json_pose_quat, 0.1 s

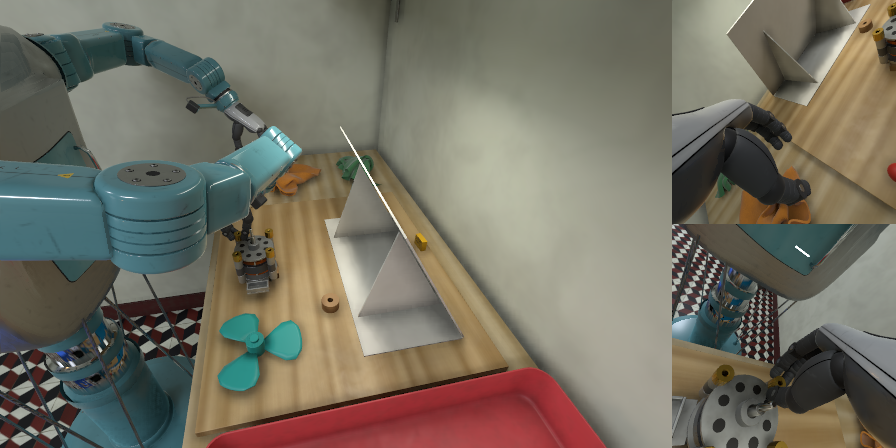R 387 34 114, 0 0 -100, -88 48 0, 10, tips 15 34 125, 24 59 125, 6 60 125. L 429 310 167, 0 0 -100, -92 39 0, 53, tips 15 -13 124, 24 -80 125, 6 -81 125. Base. Camera 482 -544 547, 16 79 -60, 98 -20 1
{"right": {"position": [0.387, 0.034, 0.114], "rotation": [0.002, 0.512, -0.859, 0.000], "gripper": 0.010, "thumb": [0.015, 0.034, 0.125], "index": [0.024, 0.059, 0.125], "middle": [0.006, 0.060, 0.125]}, "left": {"position": [0.429, 0.310, 0.167], "rotation": [0.001, 0.553, -0.833, 0.002], "gripper": 0.053, "thumb": [0.015, -0.013, 0.124], "index": [0.024, -0.080, 0.125], "middle": [0.006, -0.081, 0.125]}, "base": [0.000, 0.000, 0.000]}

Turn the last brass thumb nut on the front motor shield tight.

{"right": {"rotation": [0.002, 0.419, -0.908, 0.000], "gripper": 0.000, "thumb": [0.017, 0.049, 0.120], "index": [0.022, 0.052, 0.124], "middle": [0.005, 0.053, 0.123]}, "left": {"position": [0.430, 0.311, 0.167], "index": [0.024, -0.081, 0.125], "middle": [0.006, -0.080, 0.125]}}
